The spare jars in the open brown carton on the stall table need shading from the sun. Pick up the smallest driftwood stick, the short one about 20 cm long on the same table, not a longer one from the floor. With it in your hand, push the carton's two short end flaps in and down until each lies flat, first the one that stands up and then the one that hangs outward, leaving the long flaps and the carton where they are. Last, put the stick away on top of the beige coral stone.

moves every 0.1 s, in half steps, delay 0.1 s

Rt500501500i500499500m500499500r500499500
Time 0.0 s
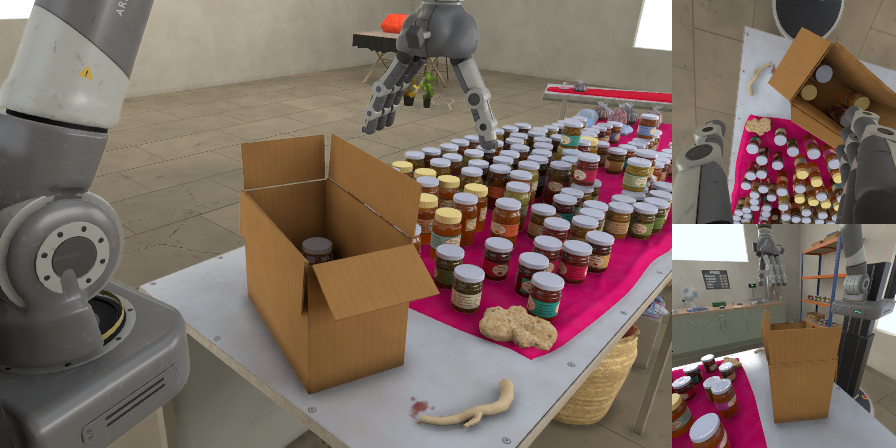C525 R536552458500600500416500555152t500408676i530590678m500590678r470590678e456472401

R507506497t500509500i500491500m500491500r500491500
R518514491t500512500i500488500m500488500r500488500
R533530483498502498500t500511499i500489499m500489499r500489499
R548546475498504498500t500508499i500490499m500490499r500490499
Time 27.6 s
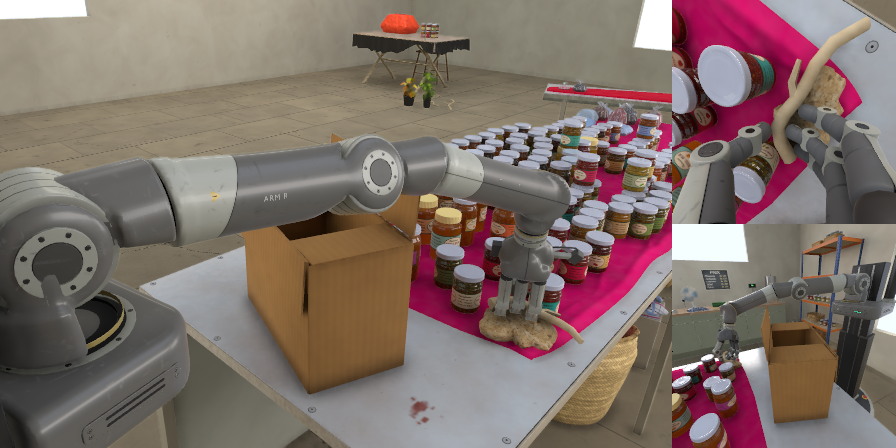C525 R596653496509595529475531408018t500471676i530528678m500513678r470527678e507562427

Rt500499500i500499500m500509500r500501500
Rt500501500i500499500m500513500r500499500
Rm500512500r500499500
hold
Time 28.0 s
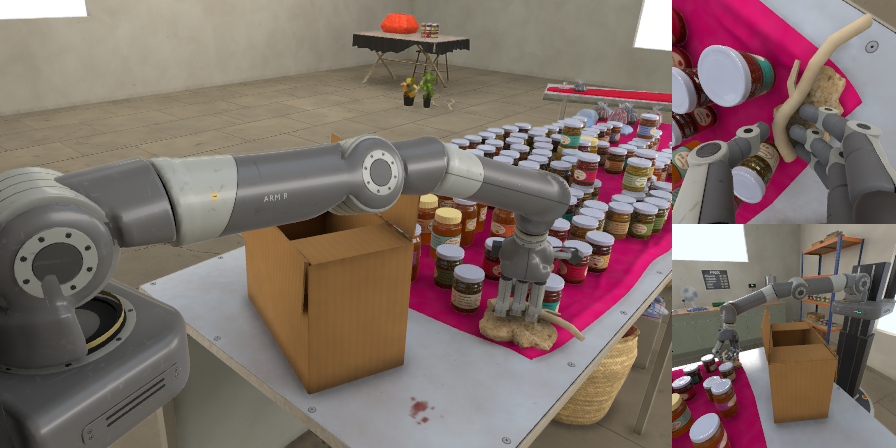C525 R596653496509595529475531408028t500469676i530528678m500520678r470528678e507562427

R500498498
hold
hold
hold
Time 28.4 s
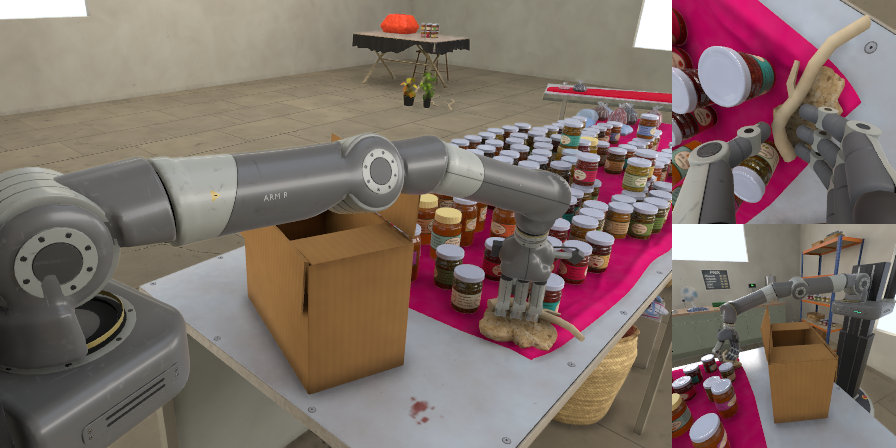C525 R596652495509595529475531408034t500470676i530528678m500528678r470528678e507562427

R497486495t500496500i500504500m500505500r500505500
R495466491t500490500i500510500m500511500r500511500
R494436485t500490500
R493416481
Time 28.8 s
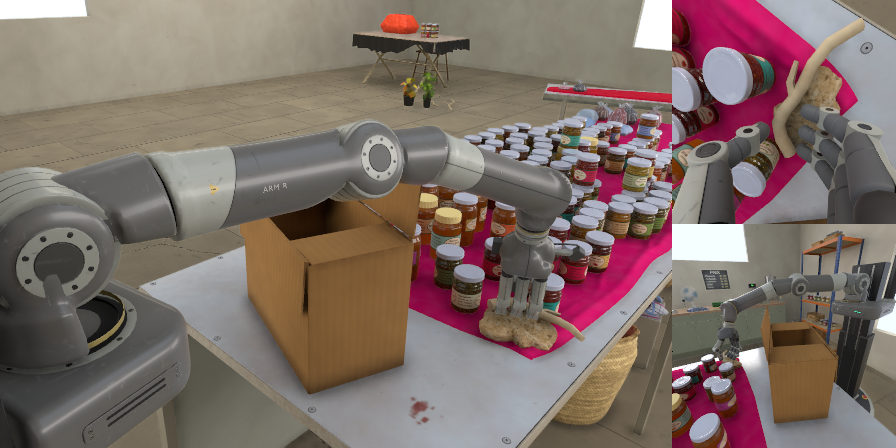C525 R596649495509595530474531408042t500467676i530532678m500532678r470532678e506556428

R493404481
R495408481
R496430485
R497456491
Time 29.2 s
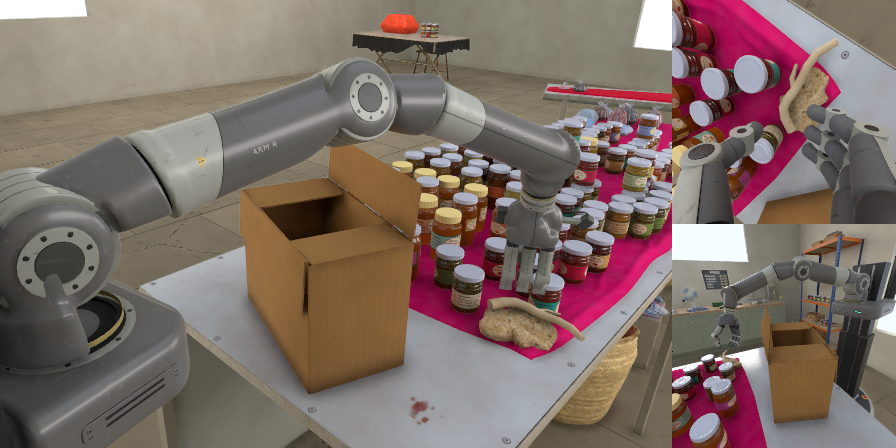C525 R594630490509595530475531408055t500460676i530538678m500538678r470538678e503536428

R499480496
hold
hold
hold
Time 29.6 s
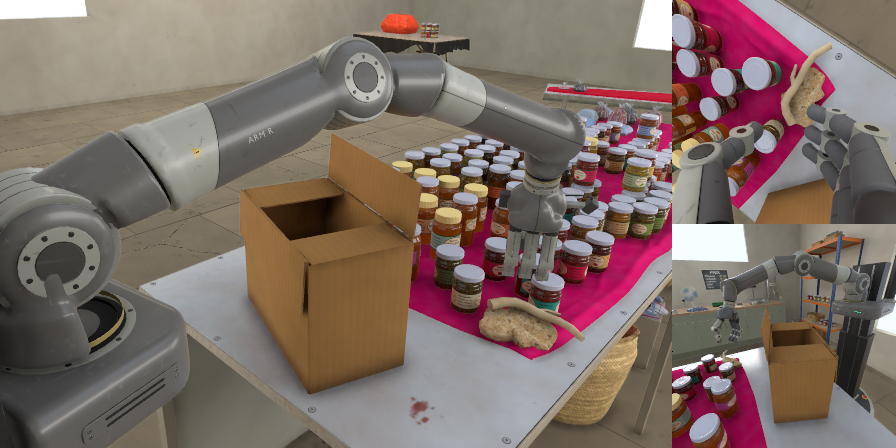C525 R594624489509595530475531408056t500459676i530538678m500539678r470539678e502532428

hold
R500498500
hold
hold
hold
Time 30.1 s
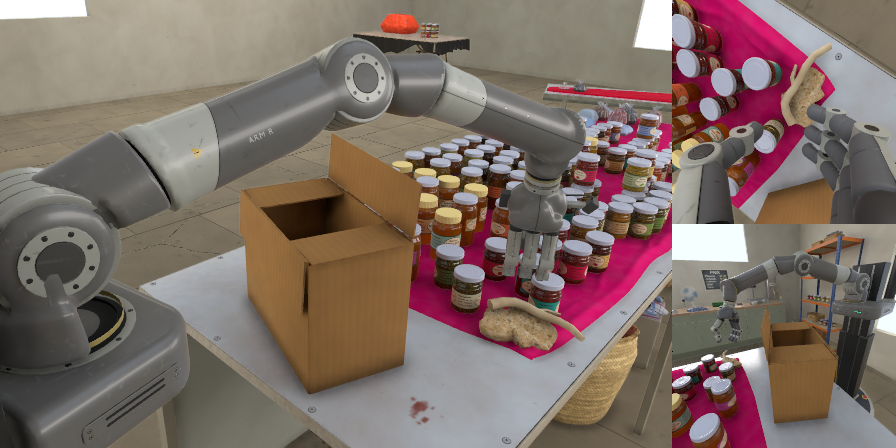C525 R594624489509595529475531408056t500459676i530538678m500539678r470539678e502532428

hold
hold
hold
hold
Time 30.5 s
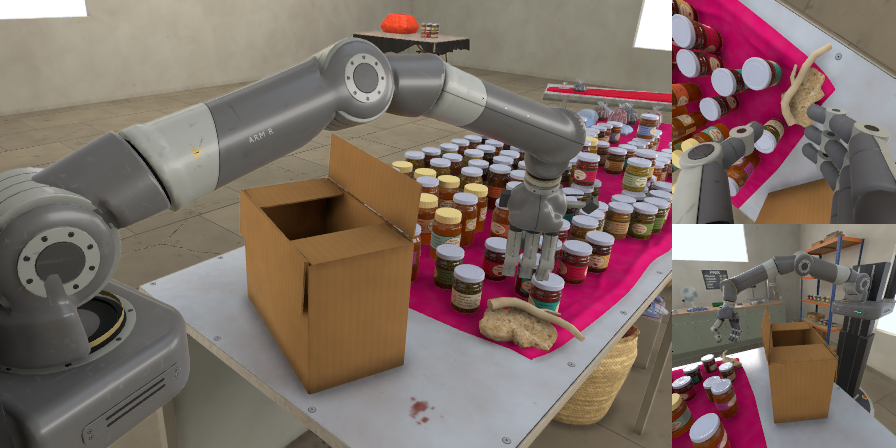C525 R594624489509595529475531408056t500459676i530538678m500539678r470539678e502532428

hold
hold
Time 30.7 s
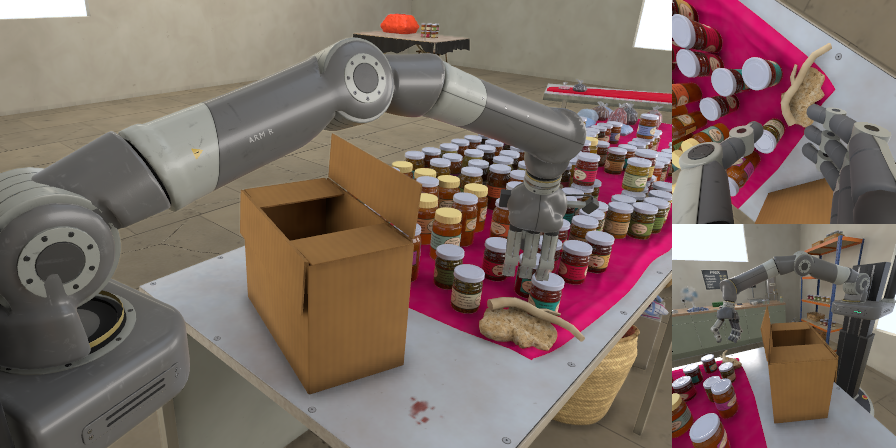C525 R594624489509595529475531408056t500459676i530538678m500539678r470539678e502532428

hold
hold
R500500500
done
